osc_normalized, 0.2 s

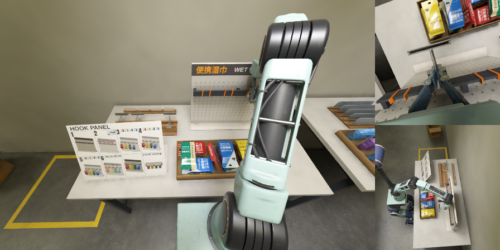R 564 -218 282, -8 -1 -100, 0 100 -1, 2. Base. Camera -2 134 716, 66 -1 -75, -2 -100 0

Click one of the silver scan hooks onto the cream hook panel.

[0.000, 0.000, -0.019, 0.000, 0.000, 0.000, 1.00, 0.000, 0.000, 0.000]
